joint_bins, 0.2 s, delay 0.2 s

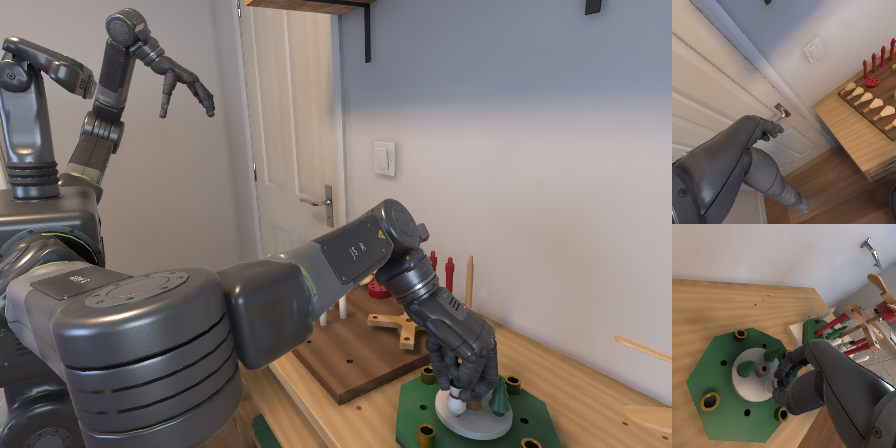R joints 129 75 -123 106 63 -87 89, 462 -485 90, -2 3 -100, 51 -86 -4, 11, tips 15 32 124, 24 58 125, 6 57 125, -10 43 56, -22 42 51. L joints 151 57 -79 95 104 -116 42, 329 303 452, 0 0 -100, -100 0 0, 96, tips 15 12 123, 21 -106 124, 4 -106 125, -13 -107 122, -28 -104 102. Torso joints 248. Base. Camera 113 -785 437, 49 83 -27, 86 -52 -4

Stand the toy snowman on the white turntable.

128 128 128 128 128 128 129 0 128 128 128 128 128 128 128 128 128 128 128 128 128 128 128 128 128 128 128 128 128 128 255 128 128 128 128 128 128 128 128 128 128 128 128 128 128 128 128 128 128 128
